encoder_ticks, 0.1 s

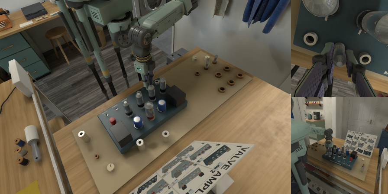R joints -51 109 71 135 63 89 80, 511 -117 109, 0 0 -100, 22 -98 0, 19. Torso joints 617. Base. Camera 925 -458 655, -50 38 -77, 71 70 -12
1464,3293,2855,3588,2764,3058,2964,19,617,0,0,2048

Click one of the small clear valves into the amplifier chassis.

1464,3290,2863,3593,2773,3053,2961,10,617,0,0,2048
